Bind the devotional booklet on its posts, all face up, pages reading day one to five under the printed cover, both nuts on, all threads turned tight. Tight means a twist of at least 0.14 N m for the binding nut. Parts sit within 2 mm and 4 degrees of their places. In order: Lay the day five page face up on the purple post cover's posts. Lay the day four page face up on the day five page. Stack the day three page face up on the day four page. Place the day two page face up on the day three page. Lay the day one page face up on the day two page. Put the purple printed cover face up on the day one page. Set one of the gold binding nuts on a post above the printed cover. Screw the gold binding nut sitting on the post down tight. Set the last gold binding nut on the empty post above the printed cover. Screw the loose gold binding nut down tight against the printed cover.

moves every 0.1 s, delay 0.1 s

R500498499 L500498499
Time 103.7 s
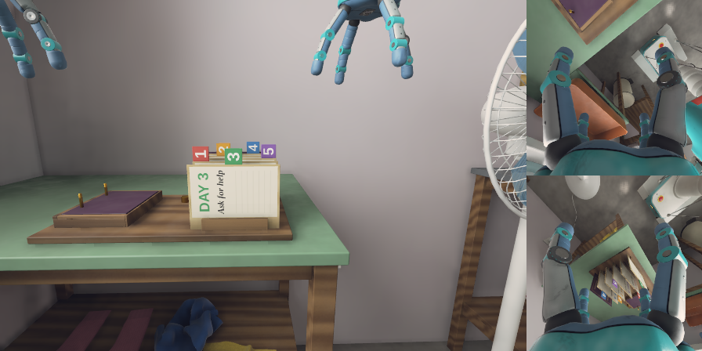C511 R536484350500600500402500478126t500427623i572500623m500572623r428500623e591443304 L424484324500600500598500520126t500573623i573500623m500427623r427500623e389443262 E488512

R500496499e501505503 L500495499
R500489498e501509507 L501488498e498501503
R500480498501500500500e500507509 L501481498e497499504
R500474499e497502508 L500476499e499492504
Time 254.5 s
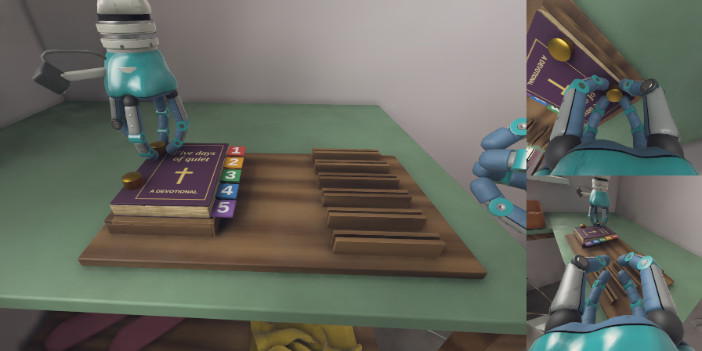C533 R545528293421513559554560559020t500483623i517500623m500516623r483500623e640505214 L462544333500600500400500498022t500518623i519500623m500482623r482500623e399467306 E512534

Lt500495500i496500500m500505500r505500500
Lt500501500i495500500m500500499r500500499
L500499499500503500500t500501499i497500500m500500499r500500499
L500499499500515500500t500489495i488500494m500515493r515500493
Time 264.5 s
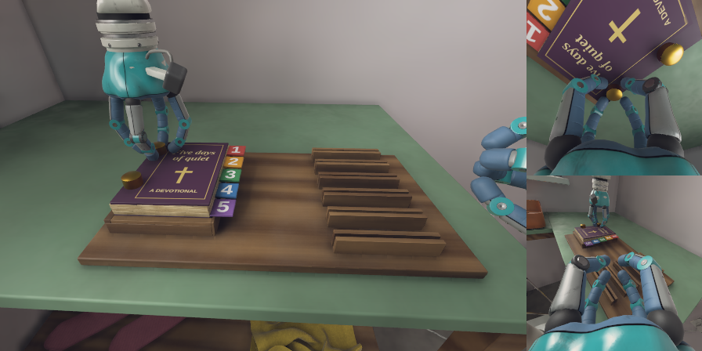C533 R545528293421513559554560559020t500483623i517500623m500516623r483500623e640505214 L462544333500600500514500401030t500522623i521500623m500478623r478500623e399468306 E512534

L500498499500441500500
L500499499500441500500
L500499500500442500500
L499498500500442500500
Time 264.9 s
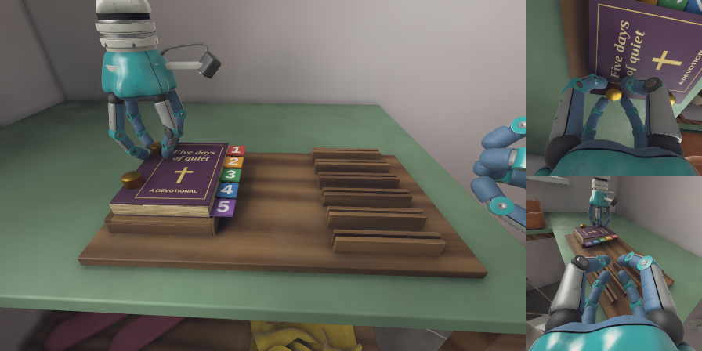C533 R545528293421513559554560559020t500483623i517500623m500516623r483500623e640505214 L462544333500600500585500447031t500522623i522500623m500478623r478500623e399468306 E512534

L500498499500441500500e500497500
L500499499501441500500
L500499499501442500500
L500499499500442500500
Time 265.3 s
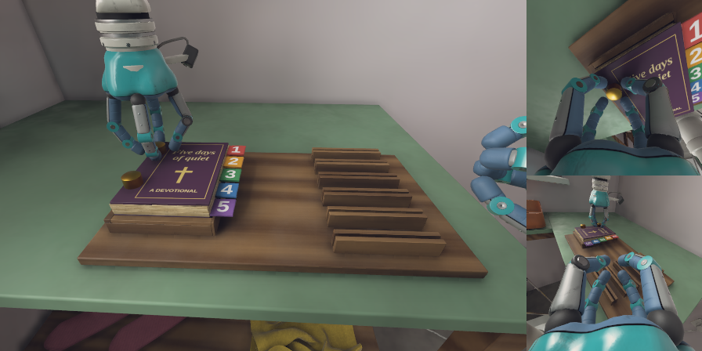C533 R545528293421513559554560559020t500483623i517500623m500516623r483500623e640505214 L462544333500600501595500532031t500522623i522500623m500478623r478500623e399467306 E512534

L500498500500441500500
L500498500500441500500e500499500
L500499499500442500500
L500499499501442500500
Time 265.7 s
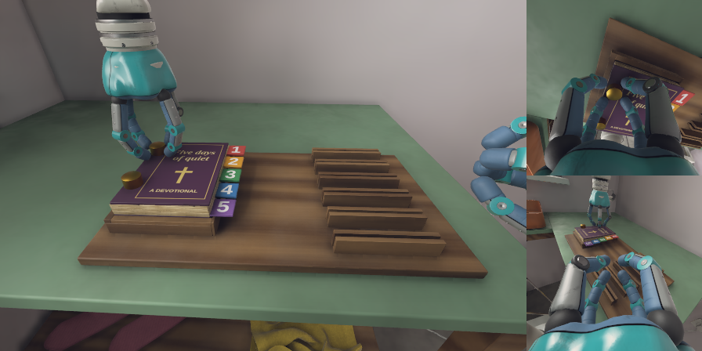C533 R545528293421513559554560559020t500483623i517500623m500516623r483500623e640505214 L462544333500600500537500593031t500522623i522500623m500478623r478500623e399468306 E512534

L500499499501441500500e500498500
L500499499500441499500
L500498500500442499500
L499499500500442500500
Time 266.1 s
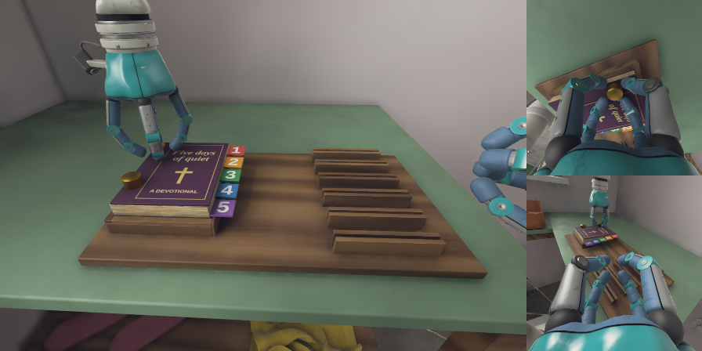C533 R545528293421513559554560559020t500483623i517500623m500516623r483500623e640505214 L462544333500600500462500592031t500522623i522500623m500478623r478500623e399467306 E512534

L499499500500441500500e500498500
L500499499500443500500t500496500i496500500m500504500r504500500
L500498499500451500500
L500498499500462500500t500495500i496500500m500504500r505500500
